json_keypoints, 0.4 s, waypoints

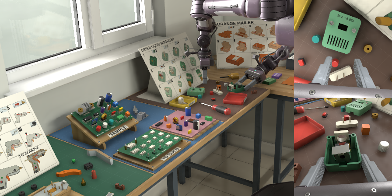R 450 -84 759, 21 87 -45, 97 -23 -1, 65. L 546 95 818, 0 0 -100, 70 -71 0, 40. Base. Camera -828 1508 1478, 75 -56 -36, -62 -78 -6
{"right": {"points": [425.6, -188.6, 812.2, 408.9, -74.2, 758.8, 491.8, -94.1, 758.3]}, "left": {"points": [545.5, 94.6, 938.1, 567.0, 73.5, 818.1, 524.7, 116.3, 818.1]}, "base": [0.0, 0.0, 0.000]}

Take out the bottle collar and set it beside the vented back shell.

{"right": {"points": [425.5, -188.8, 811.6, 413.5, -75.7, 758.0, 486.9, -93.3, 757.5]}, "left": {"points": [471.3, -12.3, 940.3, 500.2, -21.8, 820.4, 443.0, -2.8, 820.3]}, "base": [-0.1, 0.1, 0.000]}
